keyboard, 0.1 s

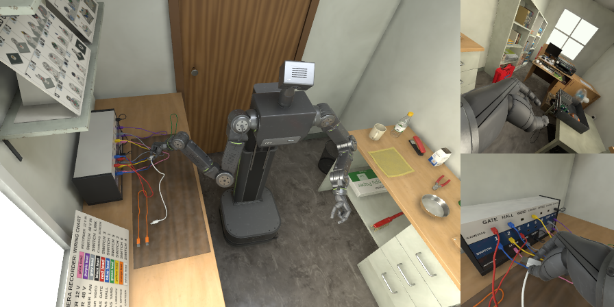R -318 1078 872, -46 79 -40, -66 -1 75, 2, tips 12 29 105, 13 50 106, 6 38 52, -8 36 47, -18 35 43. L 572 1080 559, -62 37 -69, -77 -11 63, 13, tips 13 -21 104, 13 -57 105, 5 -36 63, -8 -34 55, -18 -33 50. Base. Camera 1282, 6 76 65, 100 -8 0

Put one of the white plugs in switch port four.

R> a10 f5 w13 e4 x2
